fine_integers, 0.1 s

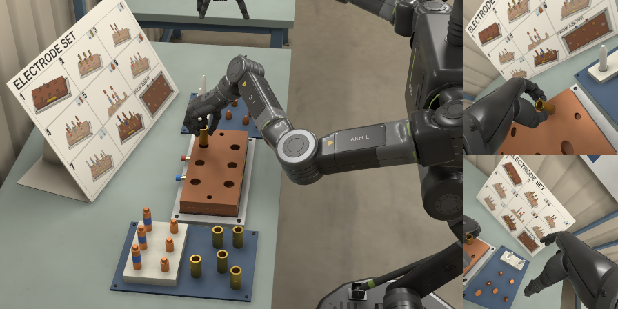R 550 -290 321, 0 0 -100, 100 0 0, 96, tips 15 -12 123, 24 105 124, 6 106 125, -10 40 66, -22 39 59. L 580 -75 95, 2 -1 -100, -100 0 -2, 17, tips 15 -31 124, 24 -63 125, 6 -63 125, -10 -43 56, -22 -42 50. Base. Camera 359 1396 1192, 8 -78 -62, -99 -10 0
55004,-29045,32080,-22192,-22187,13,9600,1506,-1230,12298,2394,10535,12436,607,10631,12533,-1004,3990,6634,-2158,3912,5943,58035,-7455,9455,-22143,22144,-301,1718,1472,-3060,12388,2373,-6275,12515,629,-6281,12528,-1009,-4302,5568,-2212,-4201,5043,0,0,0

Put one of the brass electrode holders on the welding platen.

55000,-29014,32086,-22189,-22190,18,9600,1492,-1200,12307,2357,10552,12429,544,10632,12533,-1033,3985,6690,-2130,3871,5989,58039,-7464,8923,-22134,22150,-301,261,1673,-4640,11901,2231,-5461,12253,604,-5584,12223,-1021,-4325,5559,-2144,-4119,5106,-10,19,2
